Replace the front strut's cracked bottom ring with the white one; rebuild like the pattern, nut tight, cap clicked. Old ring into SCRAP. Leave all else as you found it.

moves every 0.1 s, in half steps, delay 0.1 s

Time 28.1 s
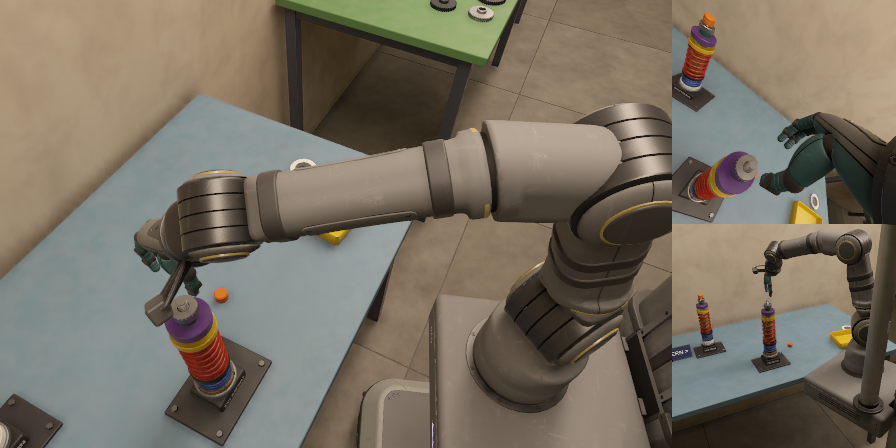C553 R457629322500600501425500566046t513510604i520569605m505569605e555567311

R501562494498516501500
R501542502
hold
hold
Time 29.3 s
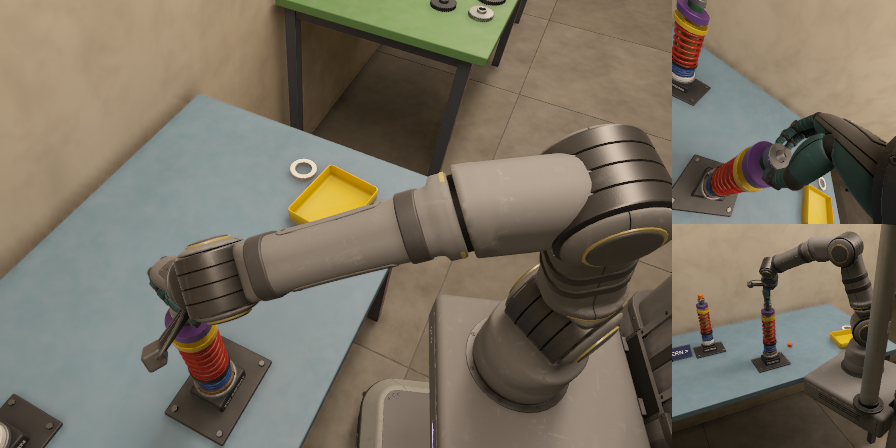C553 R458640320500600500431500572031t513516604i520560605m505560605e552569309

Ri500495500m500495500
Rt500506499i499497499m500497499
Rt502524493i498489497m500489496
Rt504539483i497481493m499482491
R500500500500498500500t505542478i497478491m499479489
R500498503500478500500t506543478i497476491m499477489
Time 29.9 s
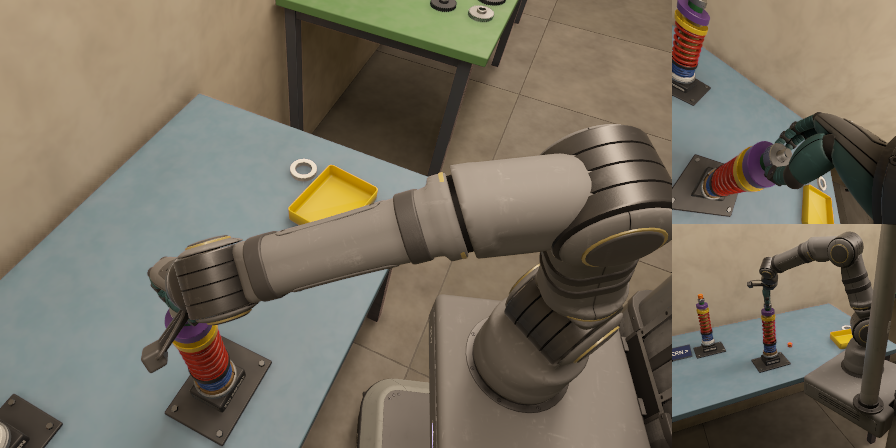C553 R458640320500600500431500572024t513520604i520558605m504557605e552569309

R501498504500456500500
R502500506499438498500t505542477
R502500506499432498500m496479490
R501500504500430500500
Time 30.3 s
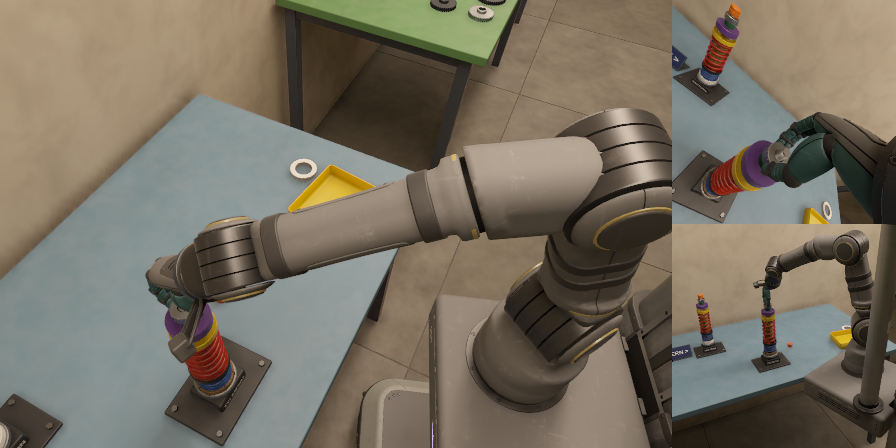C553 R458640321500600499412501547023t520520604i519557605m508556605e556567313

R500500503500432500500
R500498503501442502500
R498498501501454502500t491541478i498476490
R499498498501462502500
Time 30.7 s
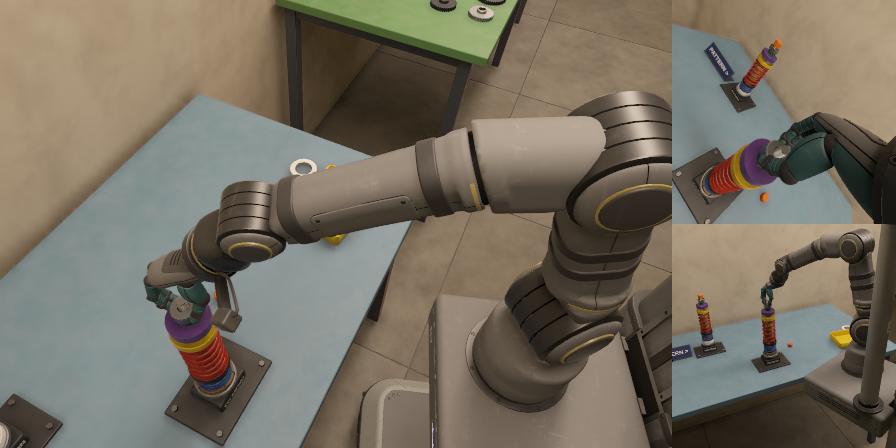C553 R458640322500600500401500514020t528522603i517557605m507553604e558567316

R500498497500464500500t486540478i500476490m498483491
R500496497500462500500t484540478i502475490
R500498497499458498500
R501498494500440497500
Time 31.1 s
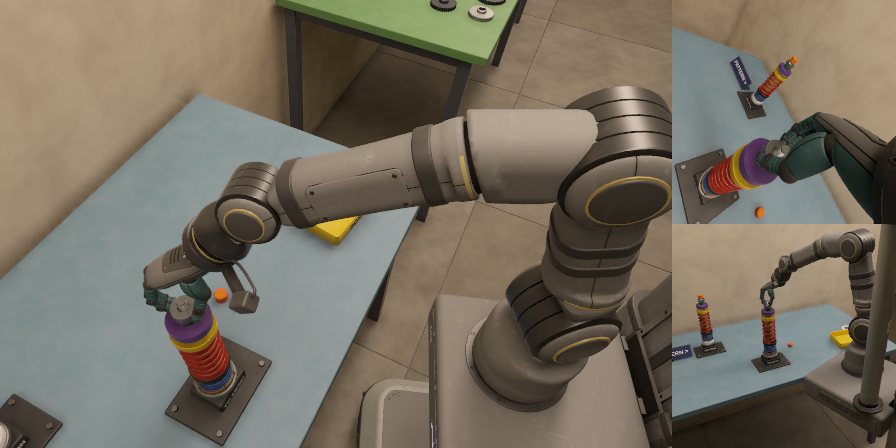C553 R457640322500600500400500493019t529523603i515557605m507552604e557567317

R502498493500424500500
R502498496498436501500
R503498498498462501500t485541477i502475489
Rt489542476
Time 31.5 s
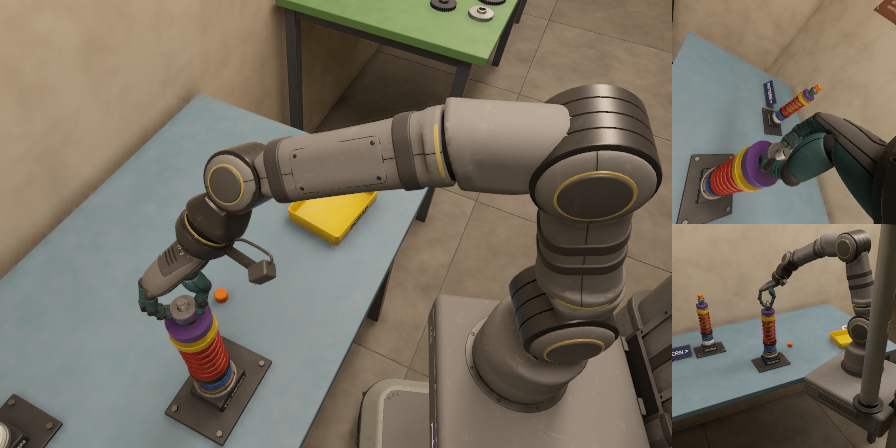C553 R457640320500600500409500458023t517520604i516557605m507556605e552568319

Rt492542477i501476491m497480490
Rt499542478i498481493m495478489
Rt504532487i496490496m496482492
Rt507510499i497501500m497493498
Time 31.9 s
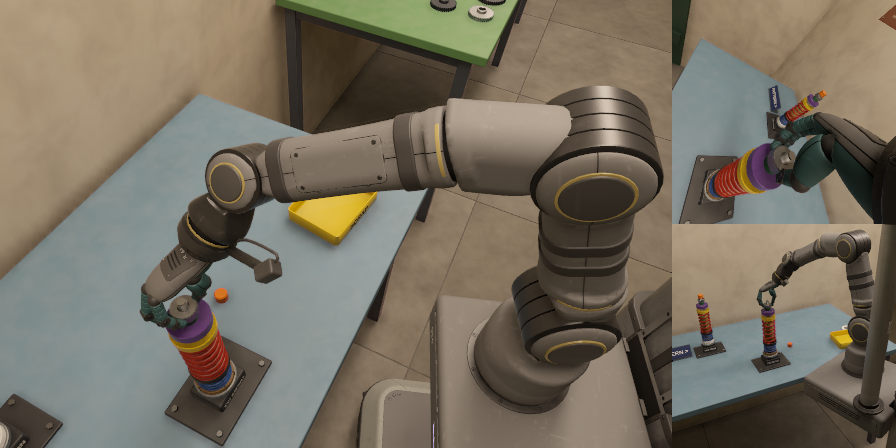C553 R459640319500600499410500456017t496523601i522548603m511558605e553568319

R490498516t509497502i500506501m499500500
Rt507497501i500506501m500501500
R493500511t502499500i499504500m500501500
Rt500499500i499502500m500502500
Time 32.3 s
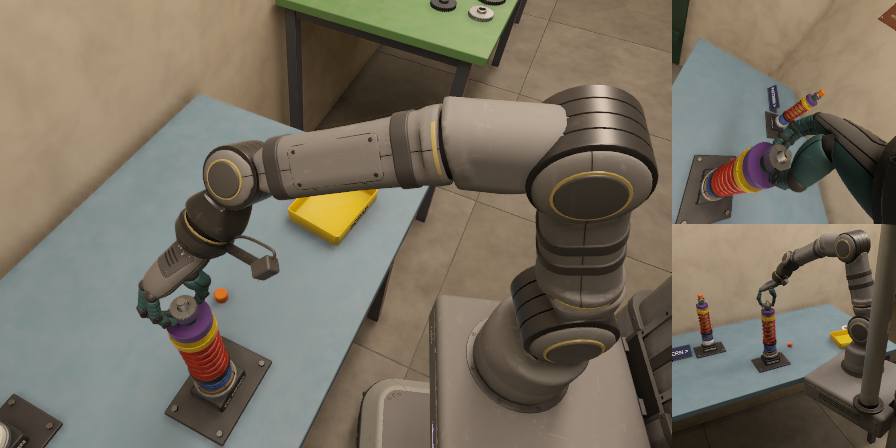C553 R457640320500600500410500457028t505517603i523557605m510560605e552568319

Rt501495500i499505500m500505500
R498500501t504490501i499512501m498510500
R496500501t505488501i498516501m497513500
R480498503500504500500t505492501i498510500m497508500
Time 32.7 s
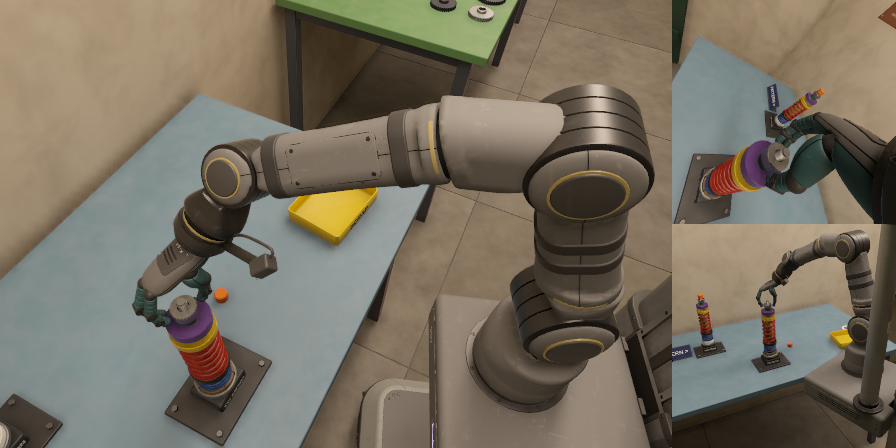C553 R457640321500600500410500457048t509509604i521569606m508569606e552568319

R465498504500506500500m498504500
R455498505500508500500t502499500
R457498501500508500500m499500500
R463498491500508500500t502502500
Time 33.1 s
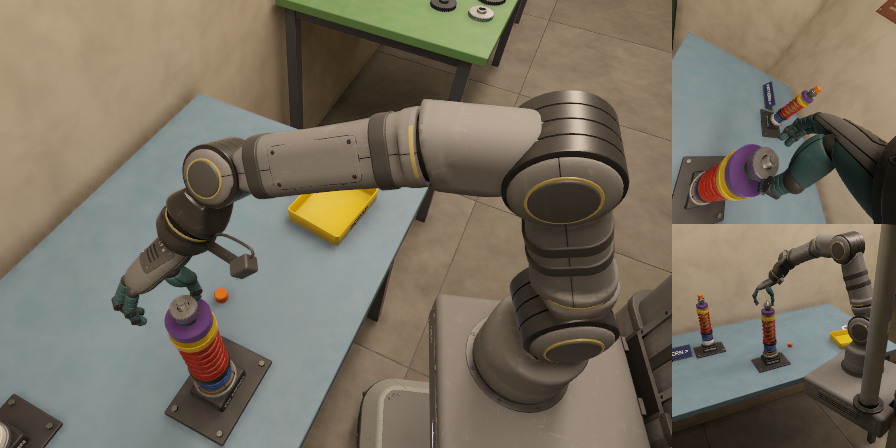C553 R450639321500600500408500461057t511503604i520573605m506573605e547570319

R467498480500508500500e478512485
R478500472500508500500t504506500
R488498466500508500500t506507501
R504498466500510500500t509506501
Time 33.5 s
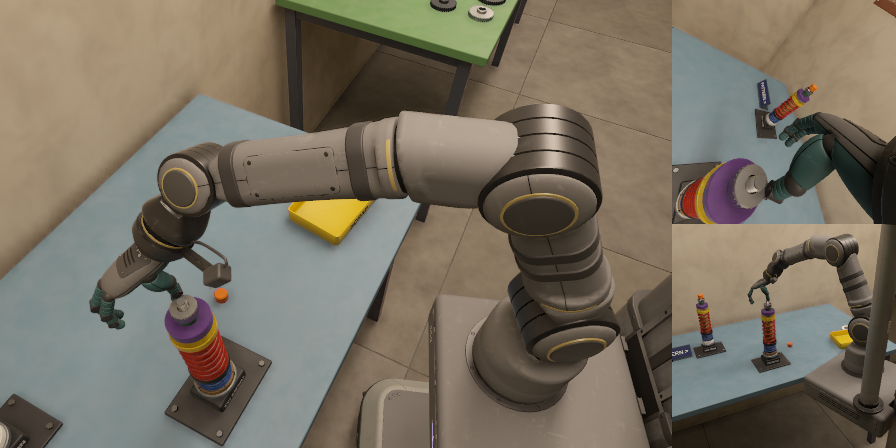C553 R446639318500600500406500465055t505506603i520573605m506573605e544572317

R518500471500510500500t512503501
R528502483500510500500t512499501
R533502497500510500500t510494501
R533502512500508500500t506491500
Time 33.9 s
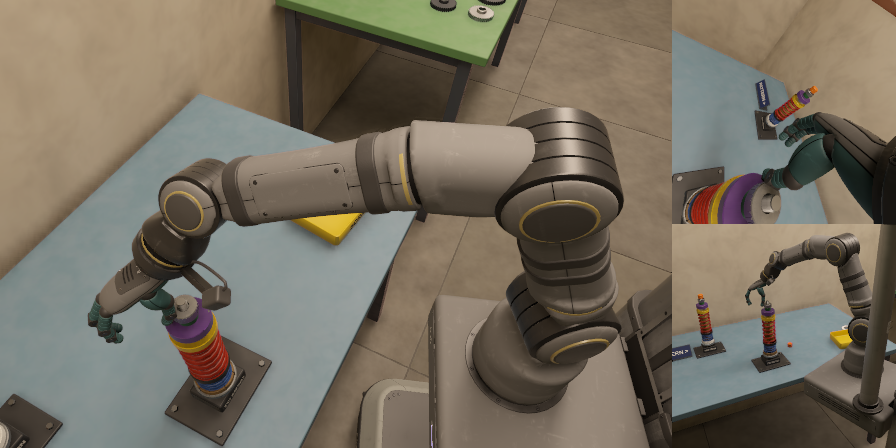C553 R449639314500600500405500470045t517515604i520573605m506573605e547570315

R529500523500508500500t502489500
R518500532500508500500t498488500
R507500538500510500500t495489500
R494500538500508500500t493492500
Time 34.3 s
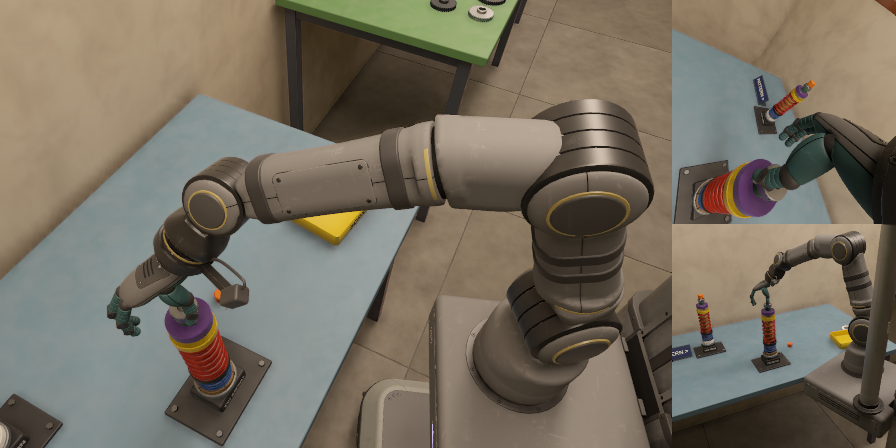C553 R452639318500600500403500475057t523503604i520573605m506573605e551569316

R482498535500508500500t492496500
R472498522500508500500t490502500
R466500512500508500500t489507500
R466500496500508500500t491511500
